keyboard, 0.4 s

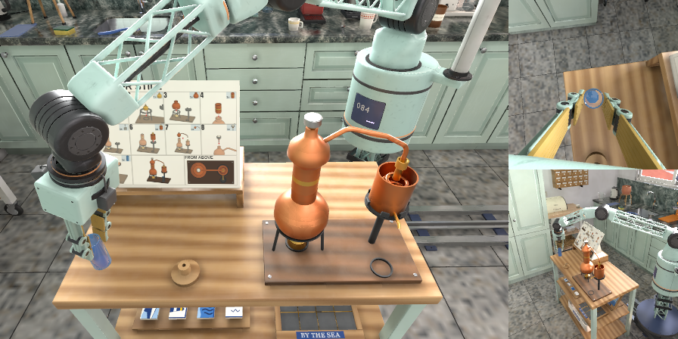R -375 587 433, -26 96 6, 26 1 96, 41. Base. Camera 702, 0 65 76, 100 0 0

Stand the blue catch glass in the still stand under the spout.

> d86 r26 s20 e6 x9
